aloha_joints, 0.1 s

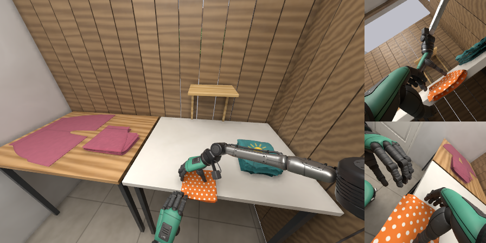R joints 81 25 -102 79 110 -43 -49, 479 25 833, -1 -1 -100, 1 100 -1, 91, tips 10 -12 123, 21 95 126, 4 95 126, -13 95 121, -28 95 107. L joints -6 40 -58 111 -100 -52 117, 362 55 826, 82 -21 -54, -52 14 -84, 62, tips 15 -8 125, 21 -85 125, 4 -85 125, -13 -86 122, -28 -88 109. Torso joints 292. Base. Camera 125 14 1370, 84 13 -52, 15 -99 -1
[-0.099, 0.692, -1.013, 1.937, -1.746, -0.913, 2.042, 0.64, 0.015, -0.008, 0.125, 0.021, -0.085, 0.125, 0.004, -0.085, 0.125, -0.013, -0.086, 0.122, -0.028, -0.088, 0.109, 1.421, 0.433, -1.787, 1.373, 1.918, -0.743, -0.852, 0.95, 0.010, -0.012, 0.123, 0.021, 0.095, 0.126, 0.004, 0.095, 0.126, -0.013, 0.095, 0.121, -0.028, 0.095, 0.107, 0.292, 0.000, 0.000, 0.000]

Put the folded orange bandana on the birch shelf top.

[-0.099, 0.692, -1.013, 1.937, -1.746, -0.913, 2.042, 0.64, 0.015, -0.008, 0.125, 0.021, -0.086, 0.125, 0.004, -0.085, 0.125, -0.013, -0.086, 0.122, -0.028, -0.088, 0.109, 1.415, 0.436, -1.788, 1.373, 1.916, -0.740, -0.857, 0.95, 0.010, -0.011, 0.123, 0.021, 0.095, 0.126, 0.004, 0.095, 0.126, -0.013, 0.095, 0.121, -0.028, 0.096, 0.107, 0.292, 0.000, 0.000, 0.000]
